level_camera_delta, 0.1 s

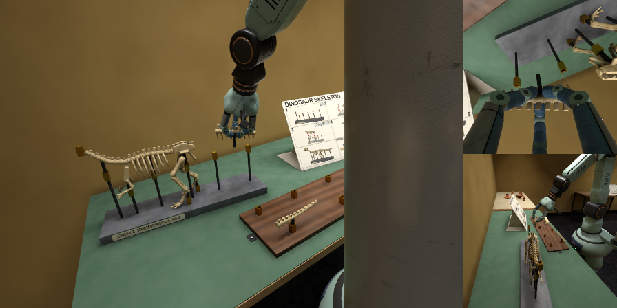R -5 183 595, -21 86 46, -84 -40 37, 13, tips 0 -13 146, 12 6 145, -15 9 146. Base. Camera 408, -4 39 92, 100 9 0

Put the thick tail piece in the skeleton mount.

R481496506501484500487t500507497i494502498m513490492 B500500500
